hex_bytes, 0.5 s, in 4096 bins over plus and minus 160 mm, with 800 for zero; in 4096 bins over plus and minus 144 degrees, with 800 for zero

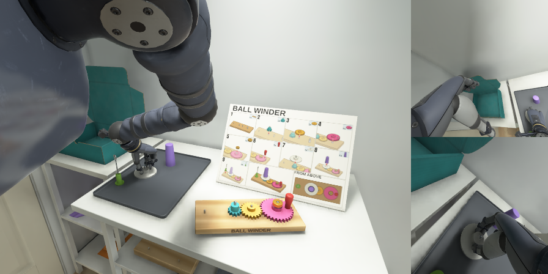R -243 452 754, 0 100 0, 39 0 92, 26, tips 15 31 125, 24 71 126, 6 72 126, -10 40 66, -22 39 59. L -324 -72 786, 0 100 0, 1 0 -100, 96, tips 15 12 123, 21 -106 124, 4 -106 125, -13 -107 122, -28 -104 102. Camera 476, 0 39 92, 100 0 0

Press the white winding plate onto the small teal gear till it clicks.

7297C86ED800800800E908168D679C7F47917DF8007977DB8017FF7CC80C8007C7800800800800800800000800800800800800800800800800800800800800800800
